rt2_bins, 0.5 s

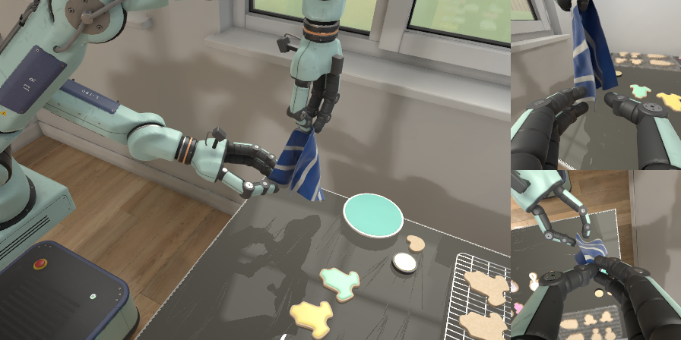R 439 -749 1032, 0 0 -100, 97 -24 0, 0, tips 0 -8 176, 15 6 178, -15 6 178. L 391 -688 889, 38 -86 -34, -91 -41 0, 28, tips 0 26 177, 15 -24 178, -15 -24 178. Camera -182 -967 1475, 66 36 -66, 49 -87 0

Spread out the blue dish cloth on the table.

0 128 128 128 128 128 128 255 128 128 128 128 128 128 128 128 128 128 128 128 128 128 128 209 128 128 128 128 128 128 128 128 128
